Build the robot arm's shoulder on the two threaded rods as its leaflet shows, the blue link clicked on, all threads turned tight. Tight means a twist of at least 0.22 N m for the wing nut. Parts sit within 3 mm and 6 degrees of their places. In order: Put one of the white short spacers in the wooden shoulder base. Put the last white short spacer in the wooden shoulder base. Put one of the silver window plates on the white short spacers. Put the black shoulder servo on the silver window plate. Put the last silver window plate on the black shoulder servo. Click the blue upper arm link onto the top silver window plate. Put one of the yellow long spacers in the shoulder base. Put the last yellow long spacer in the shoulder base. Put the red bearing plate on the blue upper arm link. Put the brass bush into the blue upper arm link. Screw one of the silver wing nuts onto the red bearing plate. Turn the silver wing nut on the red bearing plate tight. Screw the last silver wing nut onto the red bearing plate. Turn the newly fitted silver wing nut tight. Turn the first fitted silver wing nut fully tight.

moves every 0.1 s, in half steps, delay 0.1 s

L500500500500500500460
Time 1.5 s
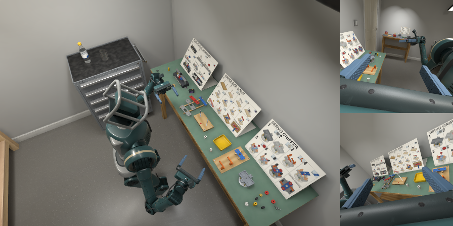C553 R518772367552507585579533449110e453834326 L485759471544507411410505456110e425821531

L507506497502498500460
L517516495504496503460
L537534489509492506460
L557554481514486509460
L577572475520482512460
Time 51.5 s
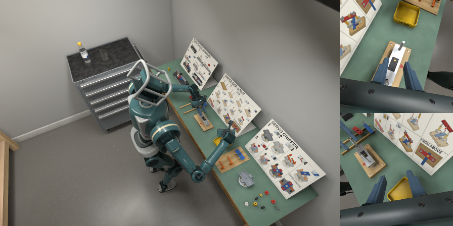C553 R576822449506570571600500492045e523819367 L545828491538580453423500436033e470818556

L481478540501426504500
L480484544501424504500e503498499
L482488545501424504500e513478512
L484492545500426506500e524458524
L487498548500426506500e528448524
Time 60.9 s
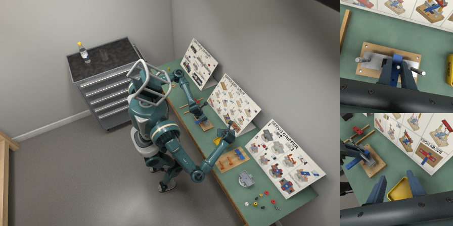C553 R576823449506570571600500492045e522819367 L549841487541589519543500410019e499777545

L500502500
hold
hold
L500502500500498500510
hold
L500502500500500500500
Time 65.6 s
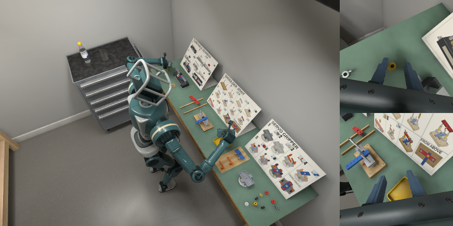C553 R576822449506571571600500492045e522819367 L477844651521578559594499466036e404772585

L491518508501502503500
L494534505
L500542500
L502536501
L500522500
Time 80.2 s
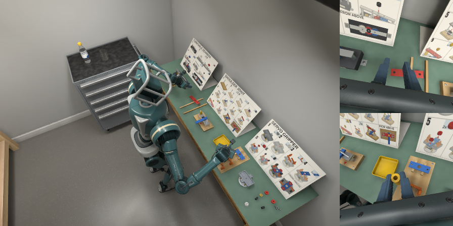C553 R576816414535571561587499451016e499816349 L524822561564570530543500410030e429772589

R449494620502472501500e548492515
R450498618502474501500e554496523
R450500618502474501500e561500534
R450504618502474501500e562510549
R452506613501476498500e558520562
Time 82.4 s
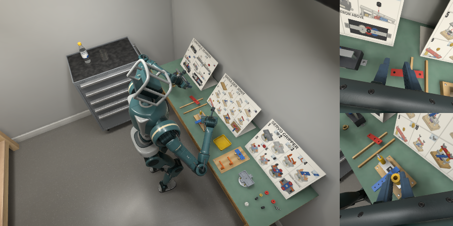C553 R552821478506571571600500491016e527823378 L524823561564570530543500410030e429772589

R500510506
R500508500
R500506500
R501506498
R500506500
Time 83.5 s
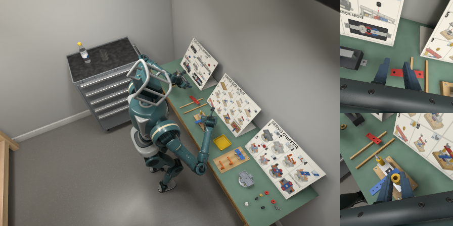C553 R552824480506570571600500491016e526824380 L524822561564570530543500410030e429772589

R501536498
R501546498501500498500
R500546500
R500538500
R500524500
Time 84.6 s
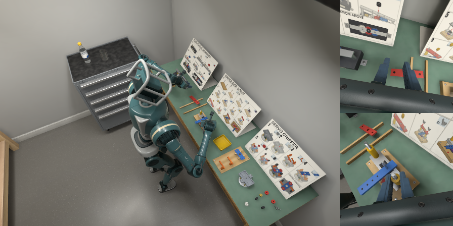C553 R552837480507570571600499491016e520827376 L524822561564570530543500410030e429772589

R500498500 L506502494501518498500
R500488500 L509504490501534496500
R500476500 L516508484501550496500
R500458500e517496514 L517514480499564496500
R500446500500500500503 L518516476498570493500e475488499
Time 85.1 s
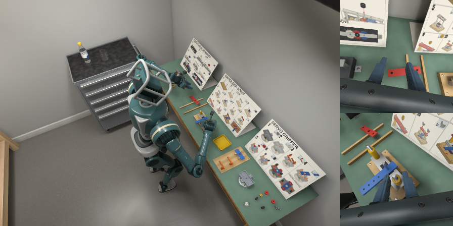C553 R552835480507570571600499491026e521826377 L526824559571569515520500402042e424772589

R502452494 L515512480499560491500e491482501
R505466485e511490499 L511508487498546493500e502482501
R504472480e511490491 L508510488499540496500
R505474478 L508510488499538496500
R508482463 L506514487499538496500
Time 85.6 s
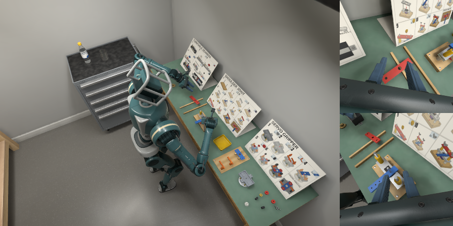C553 R552825477507570571600499491029e525824377 L530827555573565479473499404042e422769588

R511490447 L506518487499540496500
R513494439 L507516485497542497500
R515496431 L505520483497546497500e526552498
R519500414499500502500 L505534483497554495500e541556496
R520504404 L503548484495556494500
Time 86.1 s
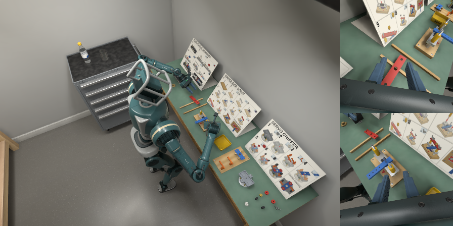C553 R556821463507570571600499491029e521818365 L532831551560562450437499423042e428775589

R521508414 L507550485495546494500
R516508436 L503552490497532497500
R509504459 L501540496498516499500
R505502477 L500524500500506500500
L500510500
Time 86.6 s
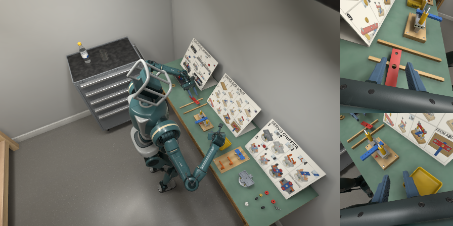C553 R560822444506570571600500491029e511812351 L533843548541559430414498449042e440786586

R501502498
hold
hold
L497508501502498501500
L497518503
L497530503
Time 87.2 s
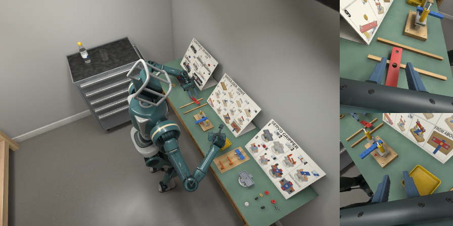C553 R560823442506571570600500491029e510811351 L533846548540559430413499450042e440786586

L499534502503500499500
L500528500
L500518500500500500500
L500508500
hold
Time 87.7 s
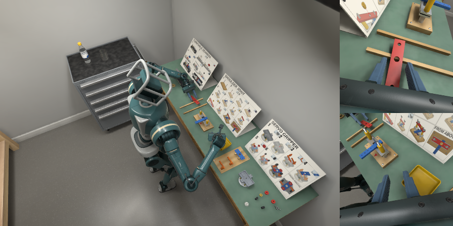C553 R560823442506571570600500491029e510811351 L532853549540560431414499450042e441790585

hold
L500500500500500500460
L500500500500500500460
L500500500500500500460
hold
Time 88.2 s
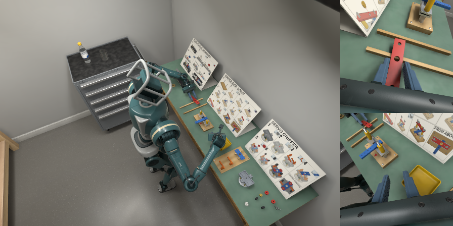C553 R560823442506571570600500491029e510811351 L532853549540560430414499450028e441790585

hold
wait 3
L500490500
L500478500
L501462496
L502448488
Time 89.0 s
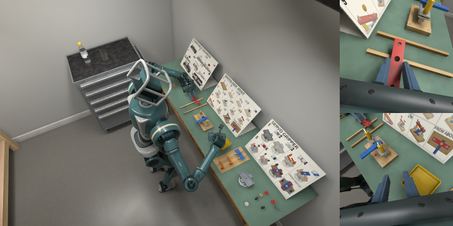C553 R560823442506571570600500491029e510811351 L532850548540560430414499449027e441789586

L502434467502502501500
L505422445504502501500
L506426422505504504500e515460505
L507436406505504504500e527460502
L508448394505506504500
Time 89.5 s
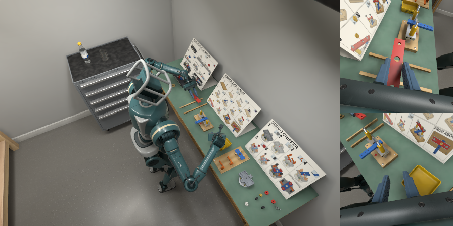C553 R560823442506571570600500491029e510811351 L534832535538562432413499451027e441781587

L510460388507506504500
L511470384508504502500
L509478385508504502500
L507486391505504504500
L508494400505504504500e577470468
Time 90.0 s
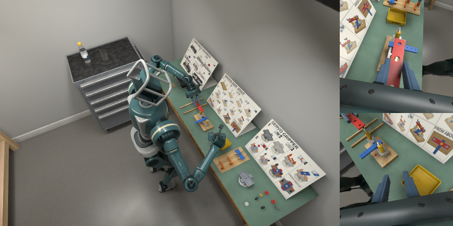C553 R560823442506571570600500491029e510811351 L536823504533568435411500455027e456772584

L507500416504504501500e570472463
L505504437504502501500e554480469
L504508461
L502510480502502501500
L502506492
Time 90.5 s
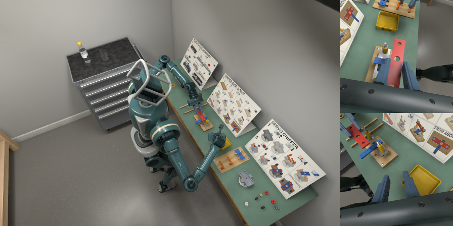C553 R560823442506571570600500491029e510811351 L538824487530571436410500457027e472767576

L501502498500500500500
hold
hold
L506500502
L515500505
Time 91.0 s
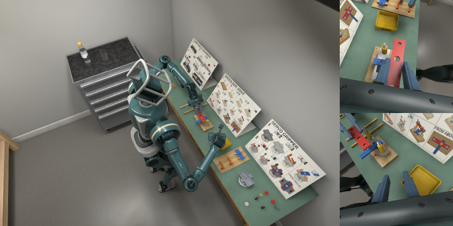C553 R560823442506571570600500491029e510811351 L539825486530571436409500457027e473767576

L526502510
L533504515
L533508515498498499500
L526508512
L513510506
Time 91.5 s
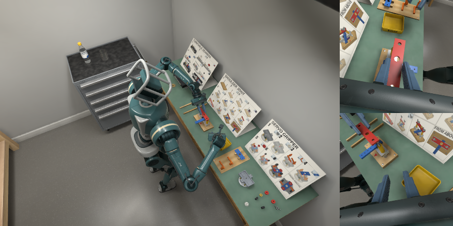C553 R560823442506571570600500491029e510811351 L546826489530570436410500457027e475770574

L506508502
L502508501
L500508500
L500506500
L500506500
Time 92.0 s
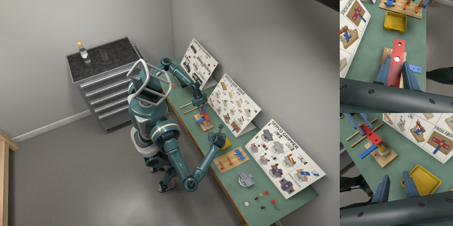C553 R560823442506571570600500491029e510811351 L547828490531570436410500457027e476772574

hold
hold
hold
L500506500
L500512500
L500518500
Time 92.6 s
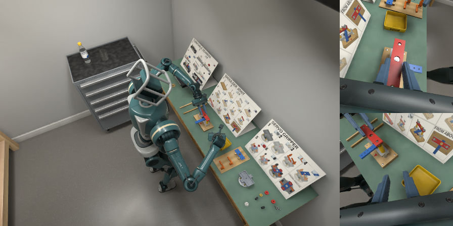C553 R560823442506571570600500491029e510811351 L547829490531570436410500457027e476773574

L500516500
L500514500
L500510500
L500506500
hold
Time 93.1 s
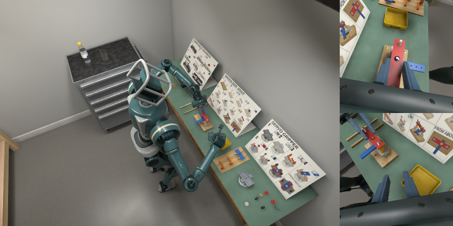C553 R560823442506571570600500491029e510811351 L547833490531570436410500457027e476775574

hold
L500500500
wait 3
R510500488500502500506 L500500500500500500510
R522500476500506500500
R544502455500512500500 L500492500
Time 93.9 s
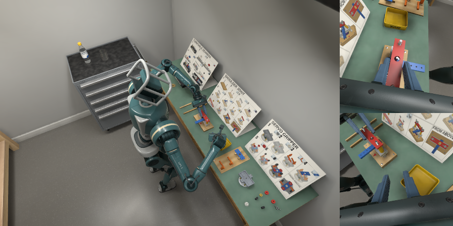C553 R562823440507571570599500490034e510811350 L547833490531570436410500457035e476775574

R563504434500520500500 L499482502
R578506418500524500500 L496470513500498500500
R586506408500526500500 L489466528500494500500
R589508402500528500500 L480466557500488500500
R588508400498530499500 L473472586502482501500
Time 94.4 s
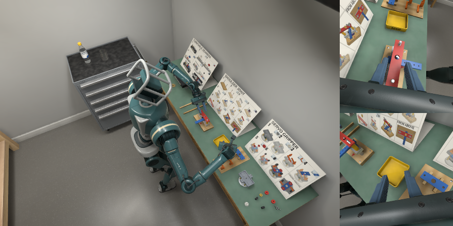C553 R581824420521570568596501470035e507809348 L545826494533570437411500454037e473772576

R585510397498532499500 L467480605500478500500
R584510394498532499500e510494501 L465488611500476500500
R582512394501534498500 L465494613500476500500
R579514391501534498500 L464498614499476502500e400496525
R573516387498536499500 L464500614499476502500e401498515
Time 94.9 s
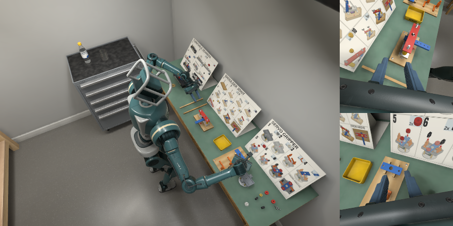C553 R603827392539570559583501444035e509807347 L536822523546571446423500436037e448769587

R568520383498538499500 L465500613500476500500e409500509
R563526381498540499500 L466504607502478501500
R558530382498540499500 L470504595502480501500
R549538385498538499500 L473504578499484502500
R542542394500536500500 L480502563500486500500
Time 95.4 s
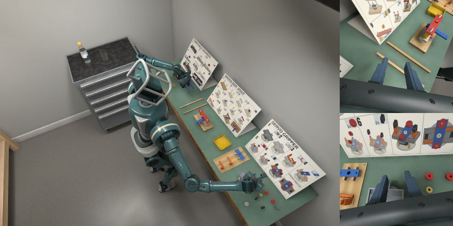C553 R620834361557571542559500420035e514804348 L527823551555571456438500422037e425769589

R530546417500530500500 L488502544500490500500
R521546441498520499500 L492504525
R512540468498512499500 L496502511
R506528487
R501514496
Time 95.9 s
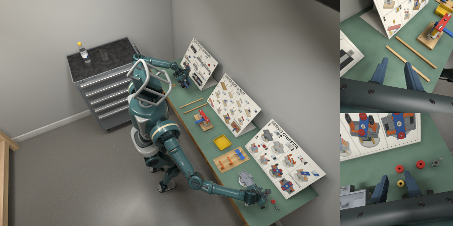C553 R626844344564571531543501410035e519803351 L524823560557571459442500418037e419770588

hold
R500500500
hold
R500502500
R500508500
R501518498500502500500 L500500500500498500500
R501528498
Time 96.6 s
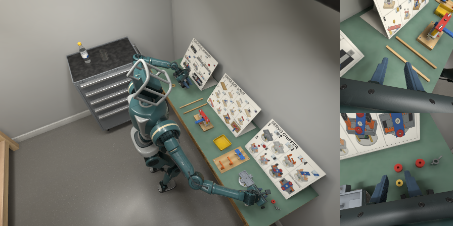C553 R626846344564571530543500410035e519804352 L524823560557571459442500418037e419770588

R499536497
R500530500
R500518500
R500506500
hold
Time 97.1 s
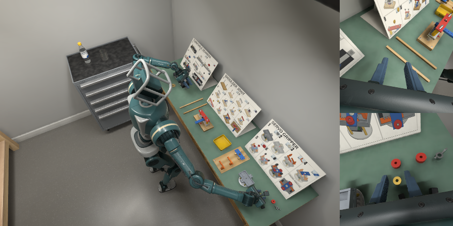C553 R626853344564571530542500409035e521806354 L524823560558571460443500418037e419770588

R500502500500500500464
hold
R500500500
hold
hold
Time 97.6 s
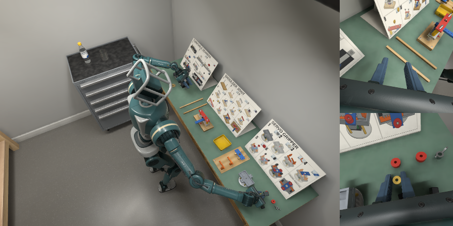C553 R626854344564571530542500409019e521806354 L524823560558571460443500418037e419770588

hold
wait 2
R500488500e498502499
R500474500e495500494
R498460506 L500500500
R496446513
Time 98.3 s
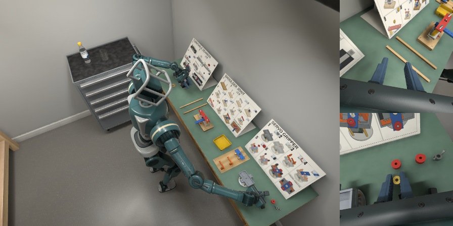C553 R626851344564571530542500409015e520806354 L524823560558571460443500418037e419770588

R490434539
R482428570
R476432595500498500500e465496477
R472442609499498502500e473500487
R468454614e480502491
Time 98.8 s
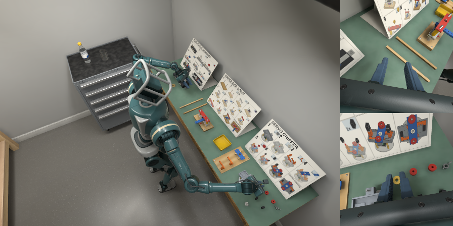C553 R622834357564571529542500409015e512804347 L524823560558571460443500418037e419770588

R465462617e487504496
R461470618
R456474618
R453478617
R449482614500500500500e512508510
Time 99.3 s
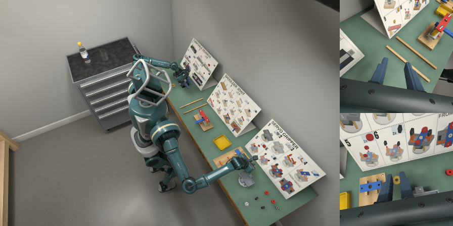C553 R612824389564571529542500409015e509804346 L524823560558571460443500418037e419770588

R444486612e516512516
R440488611e522514522
R436490610e528518530
R435492607e534526540
R431494604499498502500e537532549
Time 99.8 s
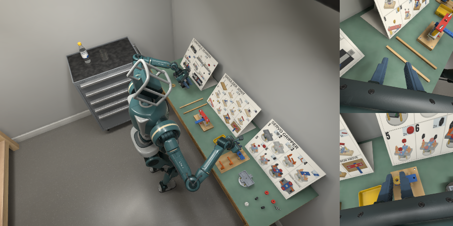C553 R596820419565571529542500409015e514808350 L524823560558571460443500418037e419770588

R428496603e539538563
R424498602e537544575
R422500601500500500500e536546587
R422500601e543526585
R420502601e557498579
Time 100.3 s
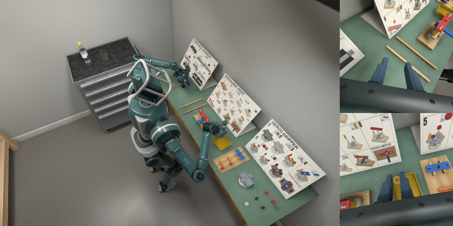C553 R576818447564571530542500409015e524818368 L524823560558571460443500418037e419770588

R417504596e563480579
R416508593e562476591
R419510590e553476598
R425514583e542476601
R439516569e531474587
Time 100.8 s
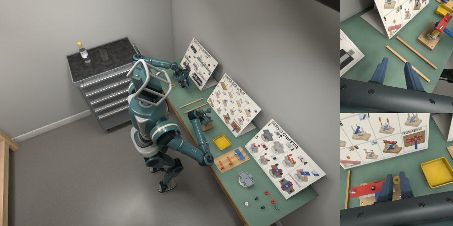C553 R554819472565570530542500409015e539815392 L524823560558571460443500418037e419770588

R452518552e521476567
R469518532499500502500e514482542
R482516517e506490521
Re502496507
hold
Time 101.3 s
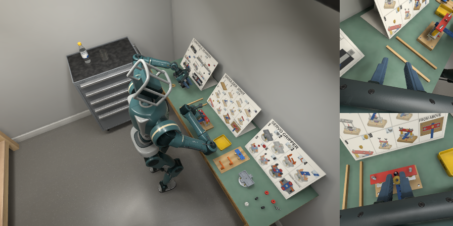C553 R543824485564571529542500409015e545810407 L524823560558571460443500418037e419770588

R500500500
hold
R502500501
R509502505e505492497
R518502508501500498500e509482497
R527506513e514474494
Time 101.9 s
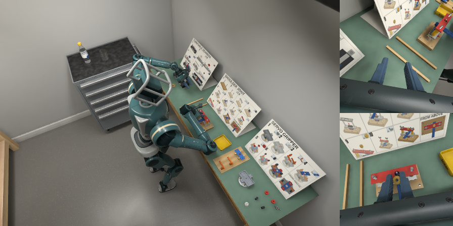C553 R543824485564571530542500409015e545809407 L524823560558571460443500418037e418770588

R529510515503500499500e515470492
R520512510e513476493
R508512502e508484494
R500510500e507488498
R500506500e506486500
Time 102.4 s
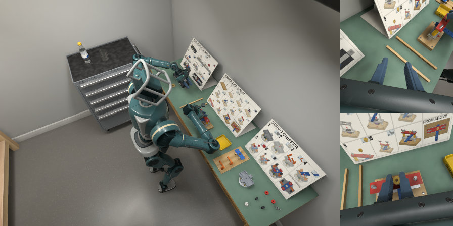C553 R549827488565570531542500409015e548803406 L524823560558571460443500418037e419770588

Re506486500
R500502500
R500502500e504492501
Re502494501
hold
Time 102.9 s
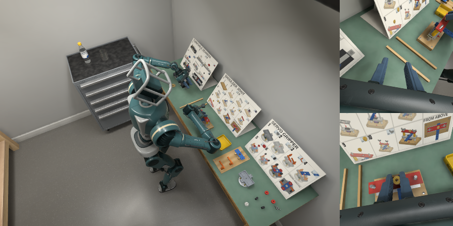C553 R549828488565570531542500409015e550800406 L524823560558571460443500418037e419770588

hold
R498500499e504492499
R499500497501500498500e504490499
R499504497e508486496
R500510500e507486498
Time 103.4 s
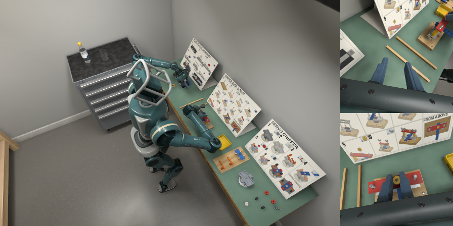C553 R549828488565570531542500409015e550799406 L524823560558571460443500418037e419770588

R500512500e504488501
R500510500e504490501
Re502494501
hold
hold
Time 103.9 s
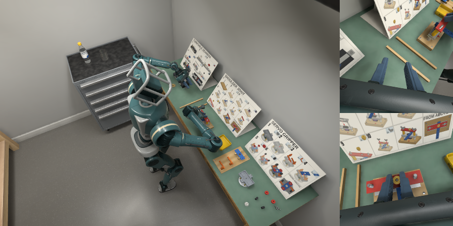C553 R549830487565569531542500409015e551796406 L524823560558571460443500418037e419770588

hold
R500504500499500502511 L494502513501498503492
R500502500 L488502532503494505500
R500490500e505488504 L475504559506486508500
R501476498500500500503e510474503 L463508585508480513500
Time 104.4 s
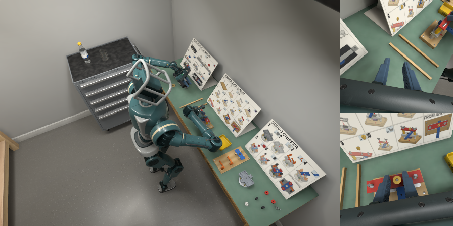C553 R549830488565570531542500409026e551796406 L522823564557573463446500416029e417770588

R504462495e512458502 L452510606509474518500
R511456485e515444486 L444510617510472520500
R532464458e508454442 L439514621510470522500
R552476428e495468398 L436514618508470521500
R567490408499500502500e479474368 L430514614507470523500
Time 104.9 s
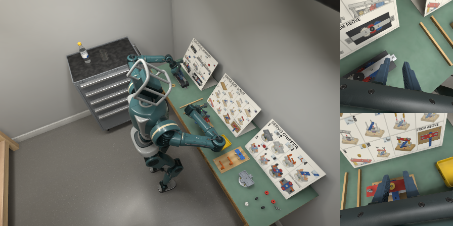C553 R554821481565570531542500409029e554785401 L507827594550585483468499405029e408769586

R573498401e463472356 L425516613507468525500
R571504403e450478367 L420518609504468526500
R564508409499500502500e443486388 L414522605504466526500
R554510423 L408524599502466526500
R544510440 L403526593500466527500
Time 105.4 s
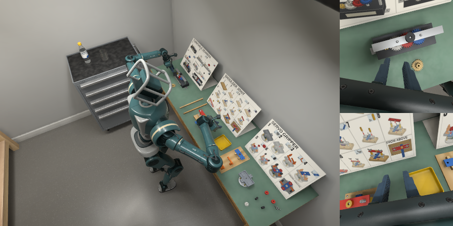C553 R572822456564571530542501409029e544779367 L485831623532595499498499400029e404769585

R531506462 L400528586497466529500
R518504476 L398532579498466527500
R508502488 L400540571496468526500
L407544561495472523500
L429546545496478518500
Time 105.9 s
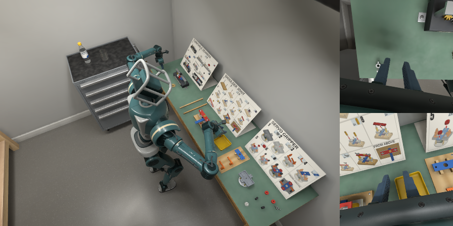C553 R577823448564571530543501410029e537777357 L458840644508600501528499404029e407770585

L451546531498484512500
L471536518498490508500
L489526507499496504500
L497514501
hold
